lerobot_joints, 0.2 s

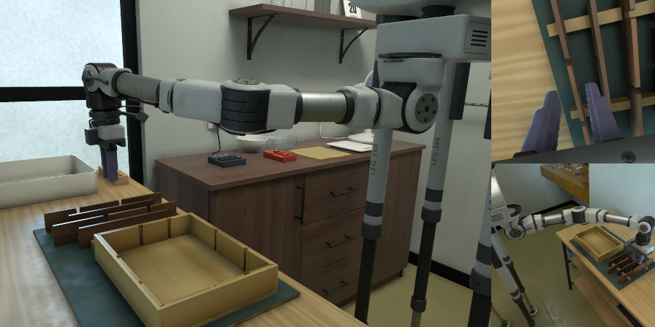R joints 7 90 81 57 93 97 109, 777 -385 923, -2 -1 -100, -12 99 0, 26. Torso joints 621. Base. Camera 950 529 1166, -50 -83 -23, -86 51 2
{"j1.pos": 6.8, "j2.pos": 89.8, "j3.pos": 81.5, "j4.pos": 57.4, "j5.pos": 93.3, "j6.pos": 97.3, "j7.pos": 109.2, "grip.pos": 24, "t1.pos": 620.6, "forward.pos": 0.0, "left.pos": 0.0, "turn_left.pos": 0.0}

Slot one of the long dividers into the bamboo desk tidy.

{"j1.pos": 7.4, "j2.pos": 89.9, "j3.pos": 82.1, "j4.pos": 56.3, "j5.pos": 94.3, "j6.pos": 96.4, "j7.pos": 110.6, "grip.pos": 24, "t1.pos": 620.7, "forward.pos": 0.0, "left.pos": 0.0, "turn_left.pos": 0.0}
